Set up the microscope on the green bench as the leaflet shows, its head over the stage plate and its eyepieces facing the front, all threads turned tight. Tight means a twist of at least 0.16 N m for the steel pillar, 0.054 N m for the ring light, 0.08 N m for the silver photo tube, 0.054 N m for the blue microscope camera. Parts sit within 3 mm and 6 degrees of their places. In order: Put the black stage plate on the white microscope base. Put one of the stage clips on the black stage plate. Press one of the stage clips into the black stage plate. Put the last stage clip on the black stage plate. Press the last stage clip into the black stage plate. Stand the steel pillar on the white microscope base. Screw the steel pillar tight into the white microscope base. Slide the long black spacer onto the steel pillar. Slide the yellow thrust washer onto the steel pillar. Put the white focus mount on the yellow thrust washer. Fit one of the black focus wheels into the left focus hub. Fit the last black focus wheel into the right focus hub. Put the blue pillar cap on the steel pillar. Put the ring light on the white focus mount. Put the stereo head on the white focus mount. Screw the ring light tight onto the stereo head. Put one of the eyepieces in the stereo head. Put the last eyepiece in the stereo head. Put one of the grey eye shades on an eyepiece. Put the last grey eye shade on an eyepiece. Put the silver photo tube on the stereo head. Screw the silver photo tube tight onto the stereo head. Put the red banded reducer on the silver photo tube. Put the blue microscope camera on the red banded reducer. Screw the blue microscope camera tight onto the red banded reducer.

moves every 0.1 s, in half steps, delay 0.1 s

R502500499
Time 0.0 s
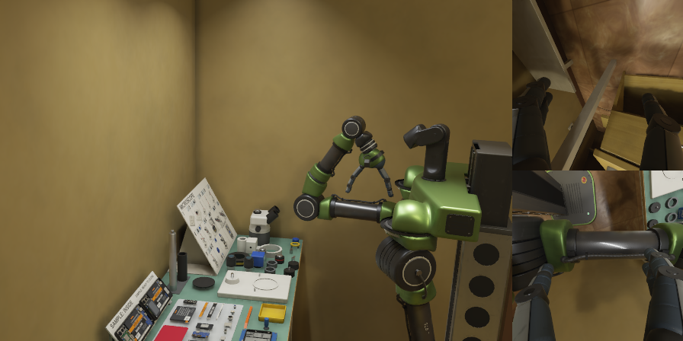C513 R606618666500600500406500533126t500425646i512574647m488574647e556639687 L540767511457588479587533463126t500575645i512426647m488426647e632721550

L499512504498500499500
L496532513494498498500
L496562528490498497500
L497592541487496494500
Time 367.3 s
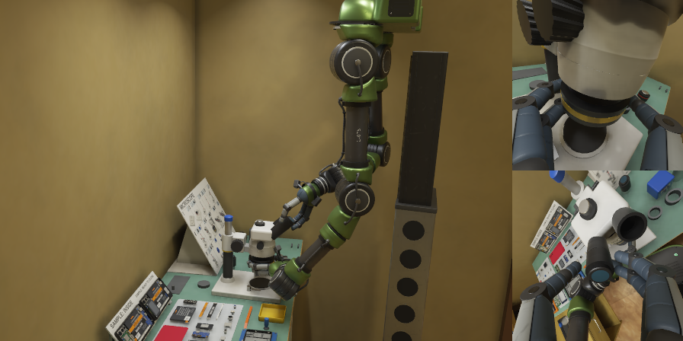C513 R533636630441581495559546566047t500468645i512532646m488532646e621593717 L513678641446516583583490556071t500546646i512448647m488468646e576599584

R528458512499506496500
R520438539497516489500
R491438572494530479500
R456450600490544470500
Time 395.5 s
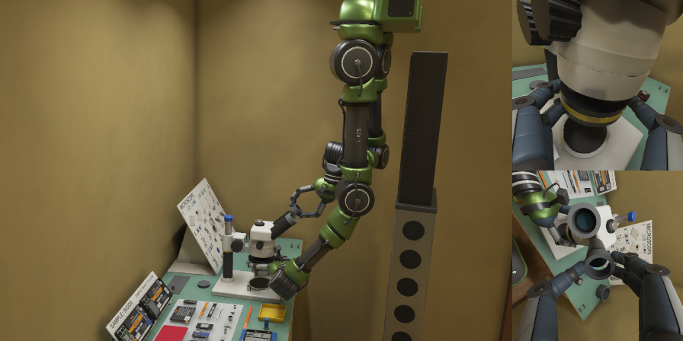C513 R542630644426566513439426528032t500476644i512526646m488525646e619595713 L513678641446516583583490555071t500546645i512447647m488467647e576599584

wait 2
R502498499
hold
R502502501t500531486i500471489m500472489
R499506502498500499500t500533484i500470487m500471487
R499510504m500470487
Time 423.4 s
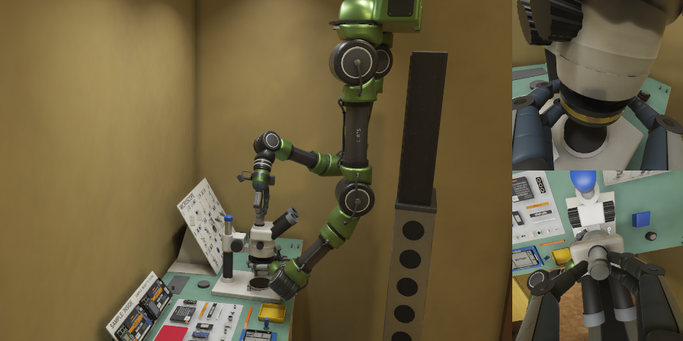C513 R509632641500600503538497592023t500480645i512521646m488520647e594599685 L513678641446516583582490556071t500545645i512447646m488468645e577599584

R502498501498570501500
R502498501498542501500
hold
hold
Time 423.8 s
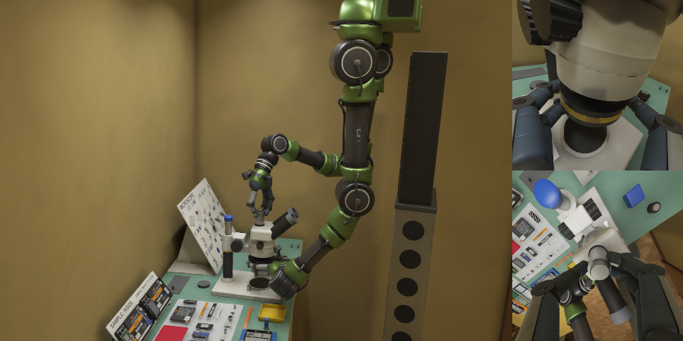C513 R509632641500600502566498575023t500480645i512521646m488520647e597599686 L513678641446516583582490556071t500545645i512447646m488468645e577599584

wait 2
Rt500506498i500495499m500495499
Rt500501500i500499500m500499500
Rt500498500i500501500m500501500
Rt500497500i500503500m500503500
Rt500496500i500504500m500504500
Rt500493500i500508500m500507500
Ri500506500
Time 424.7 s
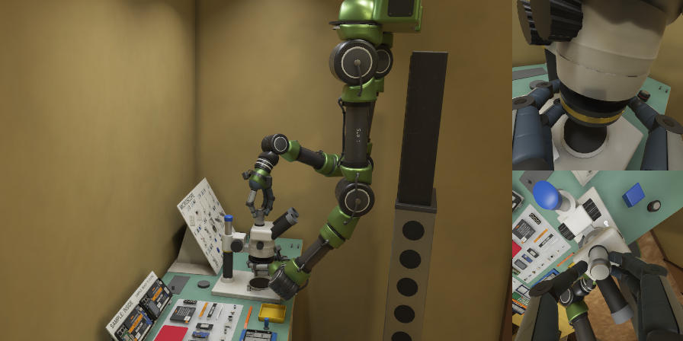C513 R509632641500600502565498576031t500476645i512525647m488524647e597599686 L513678641446516583582490556071t500545645i512447646m488468645e577599584

Rt500495500i500503500
hold
hold
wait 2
R504500501502492501500
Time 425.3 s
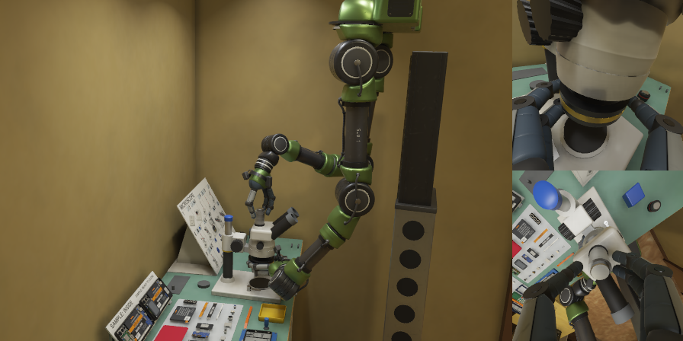C513 R509632641500600502565498576042t500470645i512529647m488529647e597599686 L513678641446516583582490556071t500545645i512447646m488468645e577599584

R504498501502476501500
R504498501502454501500
R504498501502432501500
R504500501502412501500
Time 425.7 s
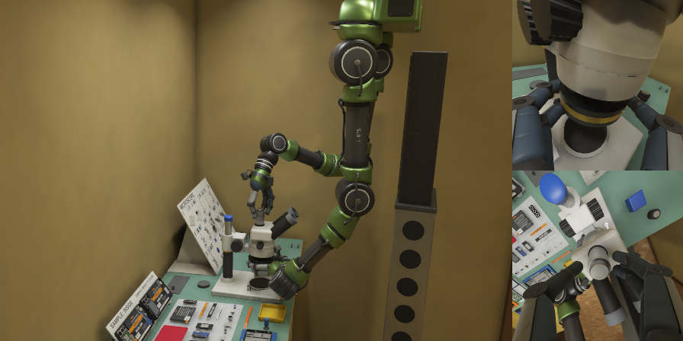C513 R509632641499600503548497588042t500470645i512529647m488529647e595599686 L513678641446516583582490556071t500545645i512447646m488468645e577599584

R504498501502400499500
R504498501501396498500
R504498501500400500500
R504498501500414500500
